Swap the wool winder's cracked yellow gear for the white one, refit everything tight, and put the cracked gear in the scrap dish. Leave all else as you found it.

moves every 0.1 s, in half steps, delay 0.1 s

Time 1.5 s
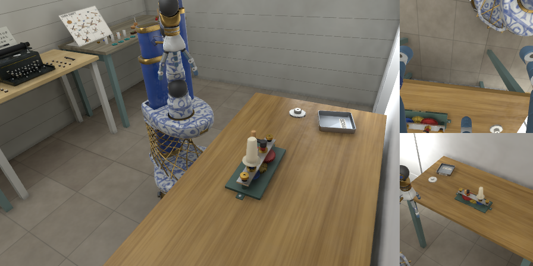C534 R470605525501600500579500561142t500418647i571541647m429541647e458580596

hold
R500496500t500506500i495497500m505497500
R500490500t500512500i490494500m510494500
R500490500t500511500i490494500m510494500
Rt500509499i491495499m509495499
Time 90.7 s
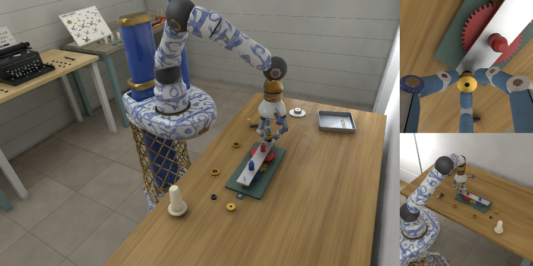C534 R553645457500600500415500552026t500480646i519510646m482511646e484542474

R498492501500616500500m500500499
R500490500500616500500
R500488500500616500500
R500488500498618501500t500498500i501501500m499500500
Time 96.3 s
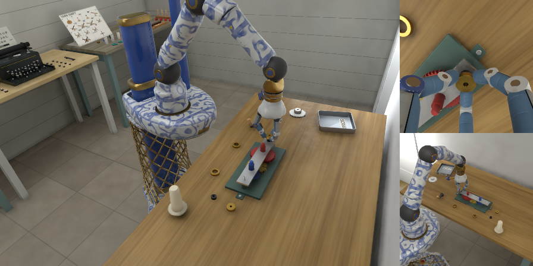C534 R553646458500600500598500482021t500481645i516508645m484509646e499536496

R500498500500384500500
R499498498500382500500
R499498498500382500500
R499498498500384500500
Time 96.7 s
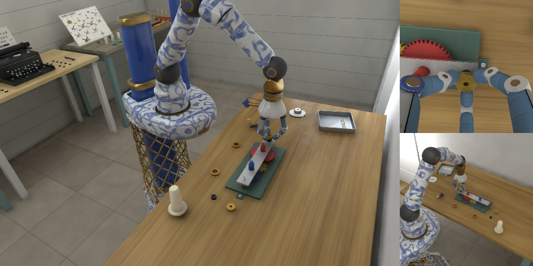C534 R553645458500600500577500564021t500481645i517508645m485510646e495536491

R499498498500382500500e486502481
R499498498500384500500
R499498498500384500500i484490491m516490491
R499498498502382499500
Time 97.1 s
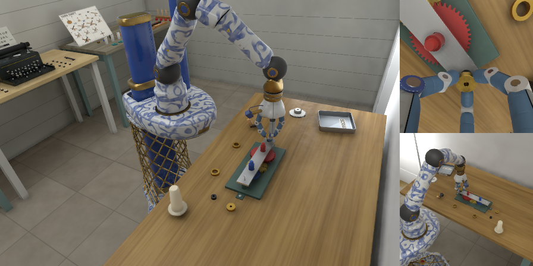C534 R553645458500600500501500600021t500481645i517509645m485510646e492537487

R501498497502384499500
R501498497500382500500
R501498497499386498500t500508496i488492493m513492493
R501498497499408498500t500503499i496497498m505497498e473518460
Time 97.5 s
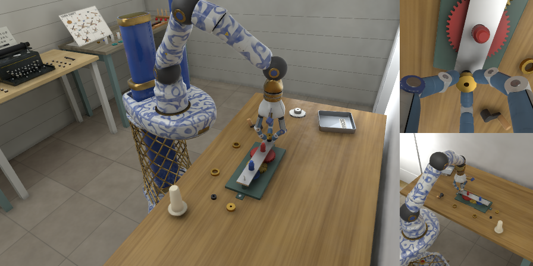C534 R552645458500600500424500565021t500481645i516509645m484510646e488538481

R501498497500438500500t500499500i501500500m500500499e472522457
R502498499500488500500t500498500m499500500
R500498500500538500500t500498500i502500500m500501499
R500498500500580500500t500497500i502500500m500501499
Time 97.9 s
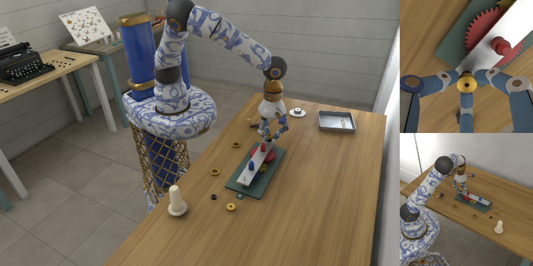C534 R553645457500600500408500540026t500480645i518511646m481512647e484542474

R500496500500604500500t500499500i502500500
R501492502500616500500
R499490503500618500500t500499500i502501500m498500500
R500488500500618500500t500499500
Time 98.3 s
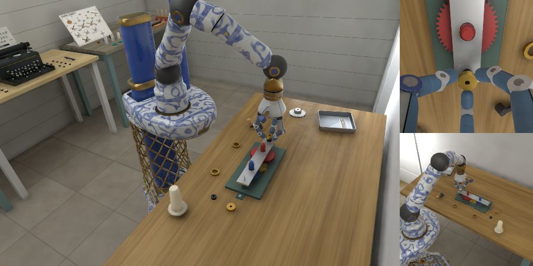C534 R553644457500600500462500593029t500478645i520510646m481512646e487539479

R500488500500616500500t500498501
R500490500500616500500t500498501i501501500m499501500
R498494501500616500500t500498501m499501501
R500496500500616500500i501501501
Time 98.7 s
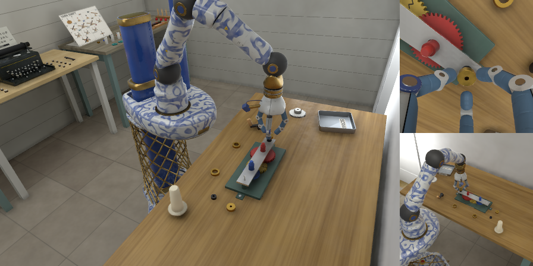C534 R553642458500600500546500589032t500476646i521512646m479513646e490536486

R500500500500618500500
R500500500500618500500
R500500500500616500500t500499500
R500500500501616502500
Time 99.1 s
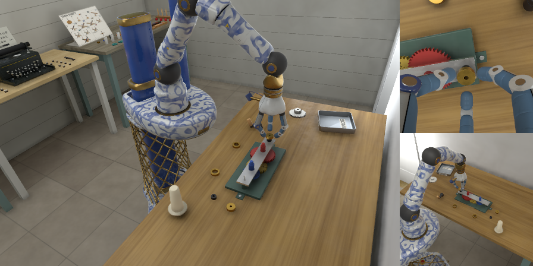C534 R553642458501600500598499521034t500475646i522512647m478513647e493535491

R500500500501616502500
R500500500498618501500
R500498500498616501500
R498498501500616500500
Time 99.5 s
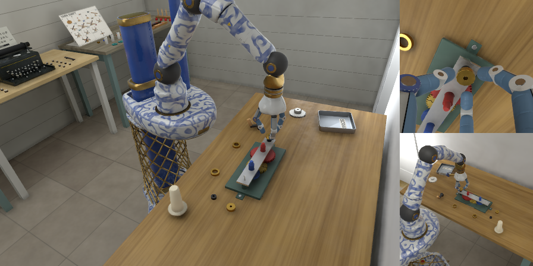C534 R553642458500600500579500439035t500475646i522512647m478513647e496534495

R497500499500618500500
R500500500498618501500
R500500500498616501500
R500500500499616498500
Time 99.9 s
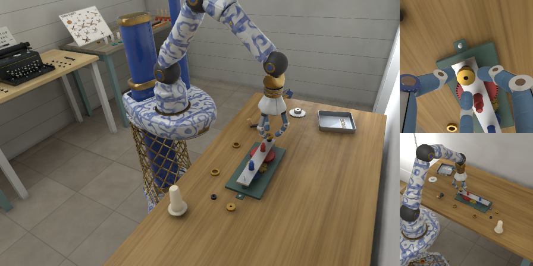C534 R553642458500600500493500400035t500474646i522512647m478513647e500535501

R500500500499616498500
R500498500498616501500
R500498500498616501500
R500502500500616500500
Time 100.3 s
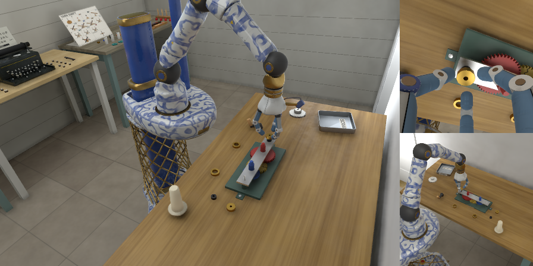C534 R553642458500600500426500432035t500474646i522512647m478513647e503535504

R500504500500618500500
R500508500498618501500
R499510503498618501500
R498510501500616500500
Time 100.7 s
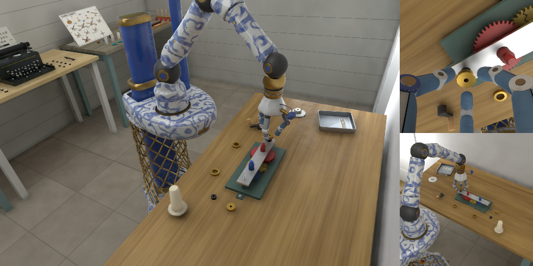C534 R553643458500600500401500514035t500474646i522512647m478513647e507537509

R500510500500612500500t500502501i497498500m503498500e530516528
R500508500498592501500t500504501i495497500m505497500e538524540
R501506502498566501500t500505500m505497500e542528546
R500502500500536500500t500503499i497498499m503498499
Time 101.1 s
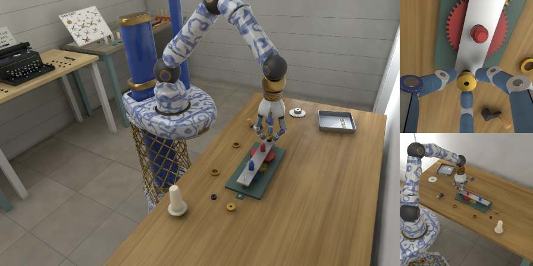C534 R553645458500600500437500577028t500477647i519511647m482511647e513540515

R499500498500512500500t500507497i491495496m508495496
Rt500510496i485492493m513492493
R500500500i487493493
R500500500500496500500e504504505
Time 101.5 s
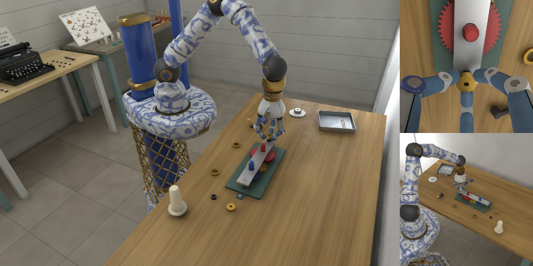C534 R553645458500600500445500583022t500481646i517509646m484510646e516543518

R500498500500476500500t500507497i488494494m511493494e507508510
R500498500500450500500t500506497i489495495
R500500500500418500500i490495495m511495495
R500498500500396500500i491494495m510495495
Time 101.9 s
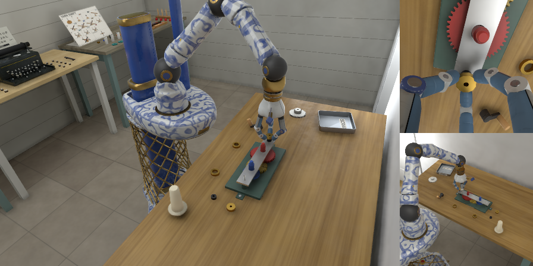C534 R553645458500600500419500559022t500481646i516510646m483509646e516542518

R500498500500384500500t500507497i490493495m512495495
R500500500502382499500t500508497i489493494m513494494
R500498500502382499500t500509496i487492493m514493493
R500498500500384500500i487493493
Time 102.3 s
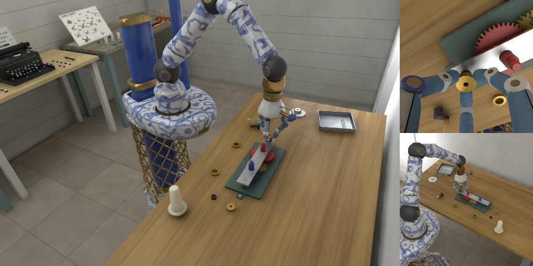C534 R553645458500600500403500476022t500481646i516509646m483509646e511539512

R500500500500384500500
R500500500500384500500
R500498500502382499500
R500498500503382501500
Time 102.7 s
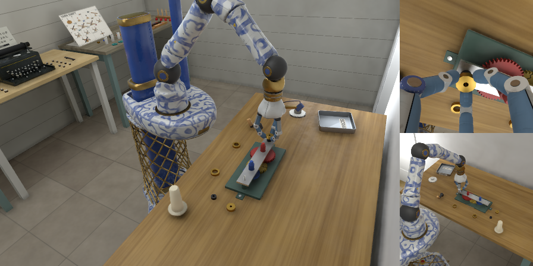C534 R553645458500600500446500416022t500481645i516509646m483509646e507537508

R500498500500382500500
R498498501500384500500
R498498501502384499500
R499500498502384499500
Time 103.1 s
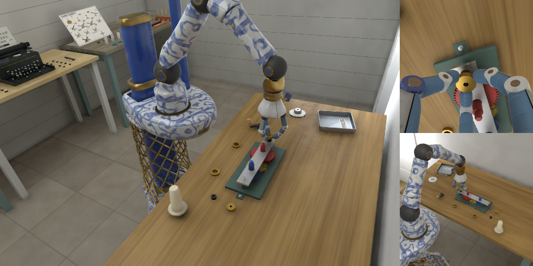C534 R553645458500600500529500404022t500481645i516509646m483509646e503536503

R499500498500382500500
R500498500500384500500i488493494m514495493
R499498498500384500500
R499500498500382500500
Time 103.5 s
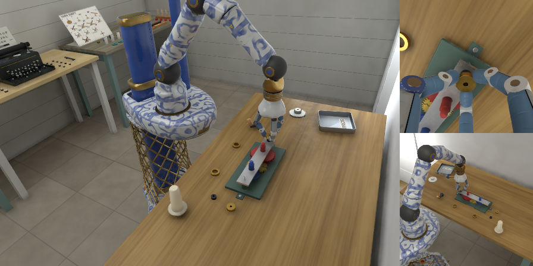C534 R553645458500600500592500461022t500481646i517509646m484509646e500535498

R499498498500382500500
R499498498501384502500
R499500498501384502500
R500500500502384499500
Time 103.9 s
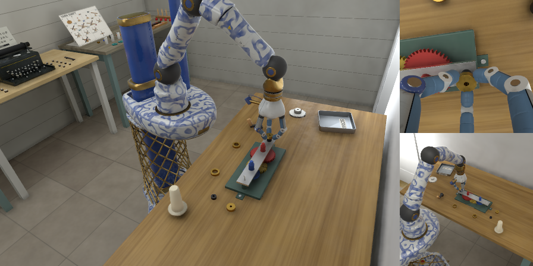C534 R552645458500600500589500546022t500481645i517509646m485510646e496536493

R500498500502384499500m512493494
R500500500500382500500e488502483
R500500500500384500500
R500500500500384500500
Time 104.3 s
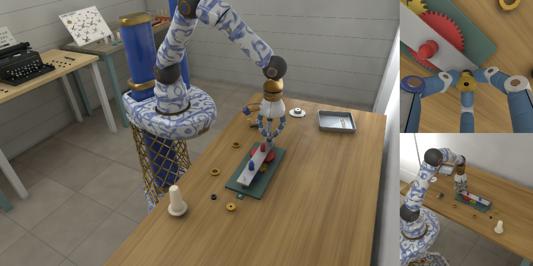C534 R552645458500600500522500598022t500481645i517508646m485510646e493536488

R499498498500384500500
R500498500500382500500
R502500499502382499500
R500500500502386499500i486494494m512492494
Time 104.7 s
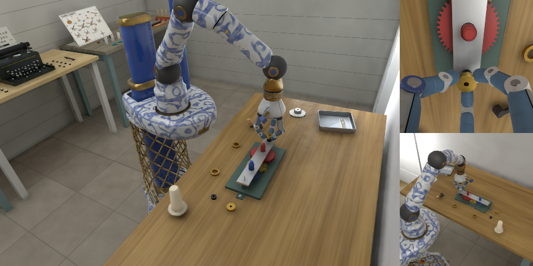C534 R552645458500600500439500579022t500482645i517508646m485510646e489537483

R500498500500408500500e472518458
R500496500500434500500e468524453
R501488497499464498500e475516468
R502482499e483504486
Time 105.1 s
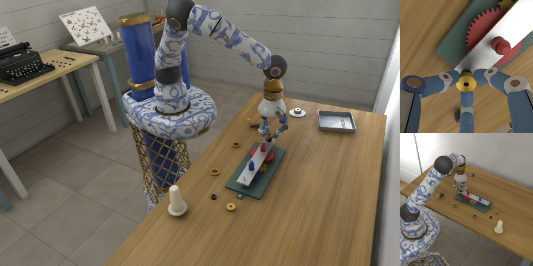C534 R552644457500600500405500530022t500482645i517509646m484510646e484541475

R500486500t500506497i489495494m511494494e492498496
Rt500505498i491496496m509495496e498500501
hold
hold
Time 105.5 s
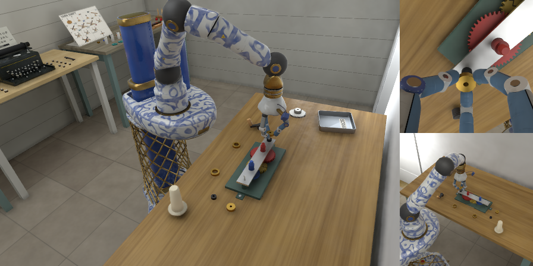C534 R553642457500600499404500528022t500481646i517509646m484510646e482542473

R503486503502504499500e497500497
R511478507500512500500e496502495
R532494521500532500500
R553522536500554500500
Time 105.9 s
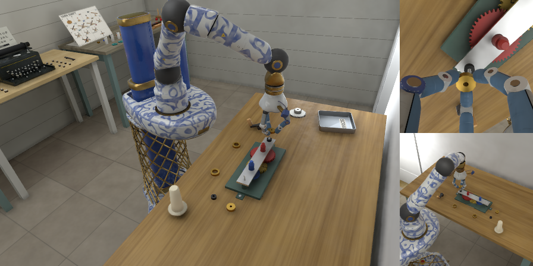C534 R554639458501600499406501535022t500481646i517509646m484510646e481542473

R564548543501564502500
R563562541500564500500t500507497i489495495m511494494
R553566536499556498500t500509496i488494494m513493493
R543560528499544498500i487494494e559528515
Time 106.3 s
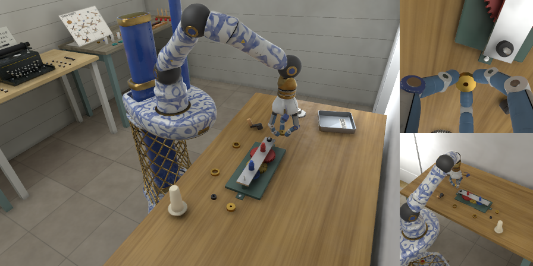C534 R567650467500600500431500573022t500481646i517509646m484510646e495547474

R524544516500526500500
R508524506t500507497i490495495m510495495
R499514503t500502500i497498499m503498499
R498510501499500498500t500499500i501500500m499500500
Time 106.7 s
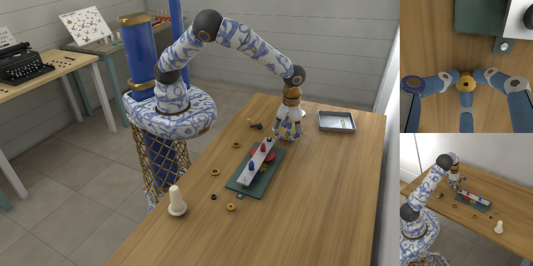C534 R572659470500600500444500583022t500481646i517509646m484510646e504552476

Rt500499500i501501500m499501500
Rt500498500i501501500m499501500
Rt500498500i502502500m498501500
Rt500497500i504502500m497502500
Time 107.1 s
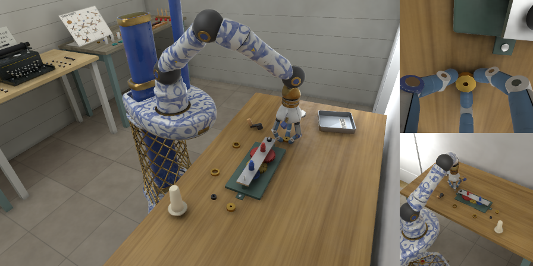C534 R572660470500600500444500583026t500479646i518510646m482511646e504552476

Rt500499500i504502500m497502500
R500498500i503502500m497502500
R500486500i502502500
R497472497500504500500t500499500
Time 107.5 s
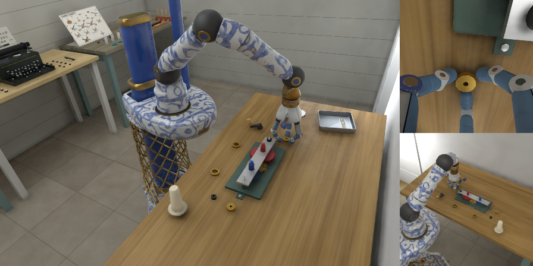C534 R572659470500600500444500583032t500477646i522512646m479512646e504552476

R481458487500532500500t500498500
R463448476500562500500t500502501i499499501m501499501
R450444470500582500500i497498501m503498501
R443444466501594502500t500502500i496498500m503498500
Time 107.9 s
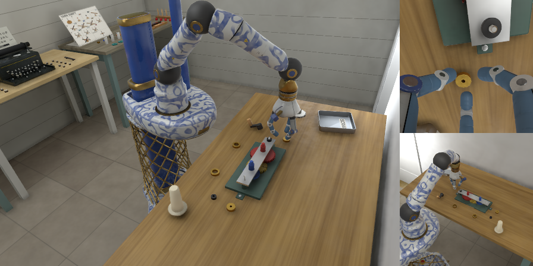C534 R566650467501600500472501596033t500477647i522512647m479513647e499546479

R442452464501596502500t500504498i495497498m505497498
R444464463501592502500t500500499i499499500m501499500
R458486473500570500500t500499500
R476504483500544500500
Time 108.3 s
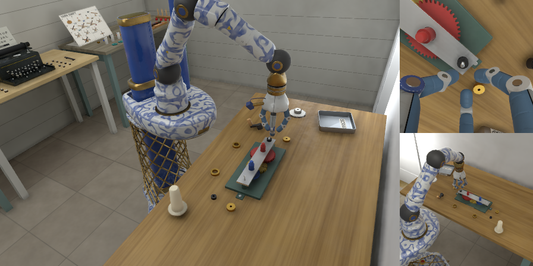C534 R555641459501600500539500592025t500480646i518510646m482510646e490537485

R489508493501520502500
hold
hold
R500500500
hold
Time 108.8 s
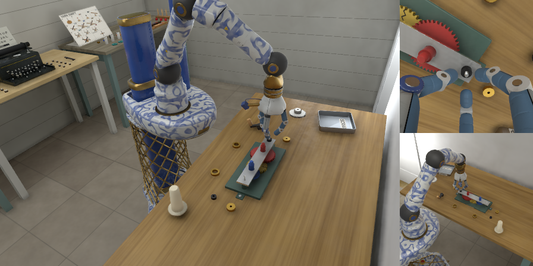C534 R552642458500600500551500586027t500479646i519510647m481511647e489536485

R500510500
R498518501
R498522501
R498522501t500502501i497499500m503498500
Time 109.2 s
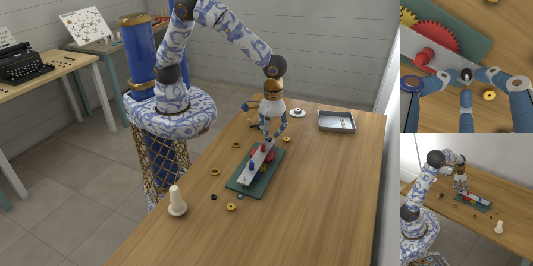C534 R552644458500600500551500586027t500479646i519510647m481511647e490537485

R500520500t500501500i497499499m503499499
R500512500t500504498i493497497m507496497
R500504500t500501500i499500500m501500500
Rt500503500i497498499m503498499
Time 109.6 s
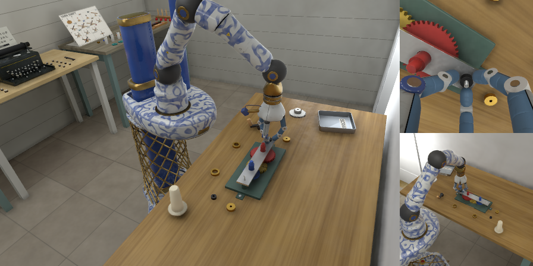C534 R552648458500600500551500586019t500481645i514509645m486508645e491538483

Rt500499501i501500501m499500501
Rt500504501i498498501m502499501
Rt500501500i499499500m501499500
Rt500504499i495497498m505497498
Rt500504498i495497497m506497497
R500496500
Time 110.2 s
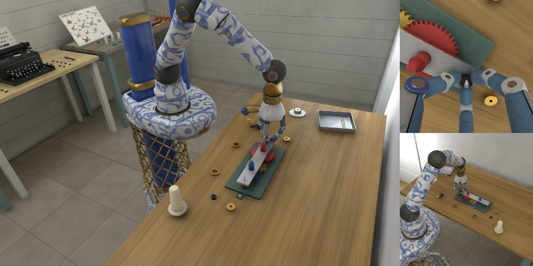C534 R552648458500600500551500586015t500484646i513507646m487507646e491538483

R500490500i496498498
R500482500
R500478500
R500480500
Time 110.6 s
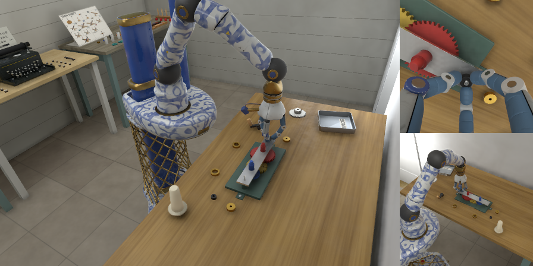C534 R552646458500600500551500586014t500484646i513507646m488507646e491537484

R500484500
R500490500
hold
hold
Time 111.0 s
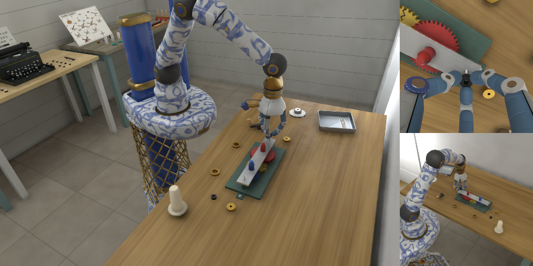C534 R552643458500600500551500586014t500484646i513507646m488507646e490536485

hold
R510494499500504500500
R525492498500508500500
R549506497500512500500
R573528493500518500500
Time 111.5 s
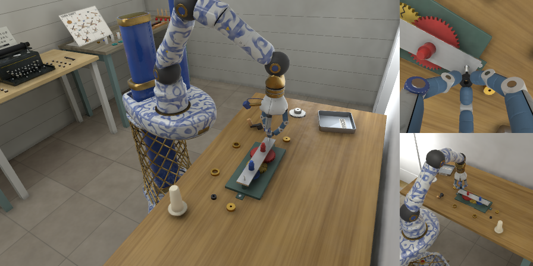C534 R555642458500600500553500585014t500484646i513507646m488507646e491537485

R586544494500522500500
R587554496499524498500
R578556494497522499500
R563550495497518499500
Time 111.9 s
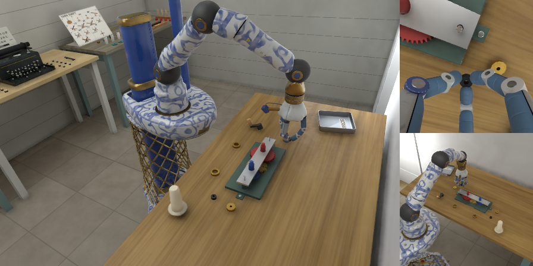C534 R572650457500600501566500575014t500484646i513507646m488507646e505549481

R537538499499510498500
R513524500i497499499m503498499
R502514499t500501500i499499500m501499500
R500510500t500499500i501500500m499500500
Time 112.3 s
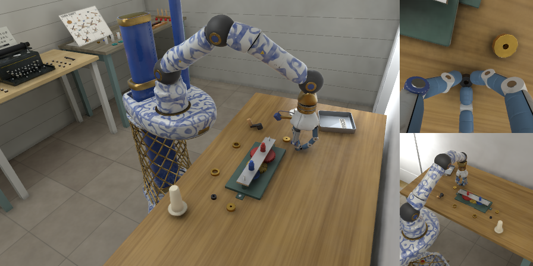C534 R581658456500600500572500570014t500484646i513507646m487507646e513558480

Rt500498500i501500500m499501500
Rt500498500i502501500m498501500
Rt500497500i502501500m498502500
Rt500496500i503502500m497502500
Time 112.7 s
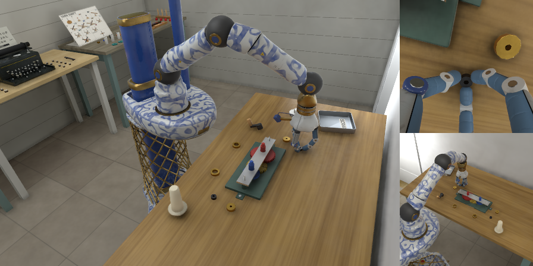C534 R581659456500600500572500570017t500483646i514508646m486508646e513558480

Rt500496500m497502500
R500498500m497502500
R500490500t500498500
R497478497500504500500t500497500i503502500m496502500
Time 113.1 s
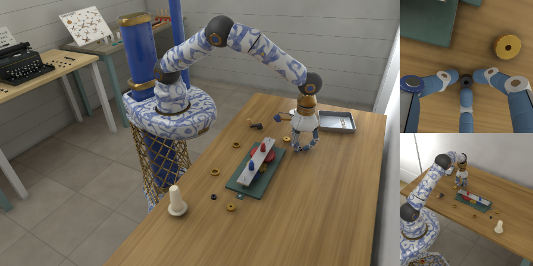C534 R581659456500600500572500570023t500479646i517509646m483510646e513558480

R477460488500520500500t500492501i508505501m492505501
R457444476500540500500t500487501i513508501m488507501
R438436463500556500500t500486500i514508500m487508500
R427436456500568500500m491505500
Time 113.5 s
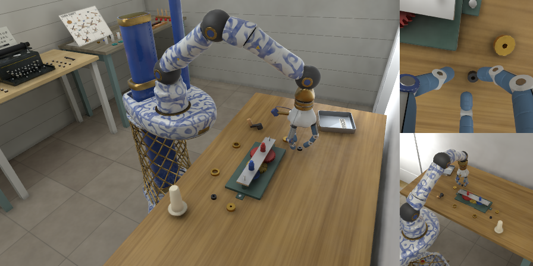C534 R576652454500600500581500558041t500471647i524514647m476514647e509552481

R420440454500574500500t500495500i505503500
R416446453501578502500
R411456451501582502500
R410470449501582502500
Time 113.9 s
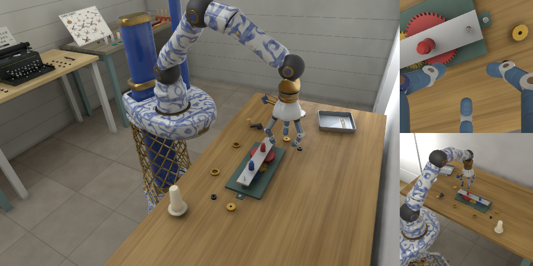C534 R560639444501600500600499508061t500461647i533519647m467519646e498541484

R418502455500574500500
R434532462500562500500
R459540477501538502500
R482534489501516502500
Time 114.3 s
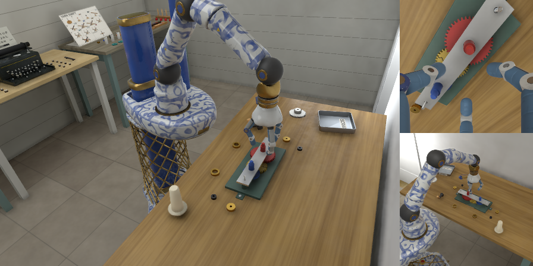C534 R541640433501600500587499451061t500461647i533519647m467519647e491538484

R495520497
R500508500
hold
hold
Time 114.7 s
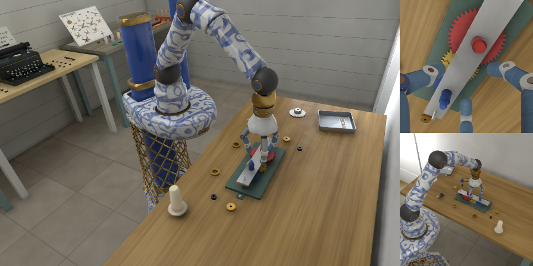C534 R540643432500600500585500448061t500461647i534519647m467519647e492539483

R500510500
R500522500
R500530500
R500530500t500503500i497499500m502499500
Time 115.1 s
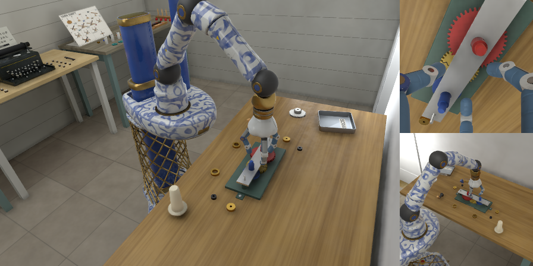C534 R540647432500600500586500448061t500461647i534519647m467519647e493541481

R500522500t500502500
R500512500t500505499i493496499m507496499
R500504500t500501500i500499500m501500500
Rt500504499i497498499m503498499
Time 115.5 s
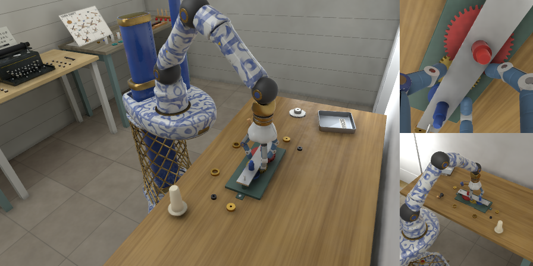C534 R540651432500600500586500448055t500463647i530518647m470518646e494542480

Rt500506499i495497499m505496499
hold
Rt500506499i494496499m505496499
R500494500t500507499i496496499
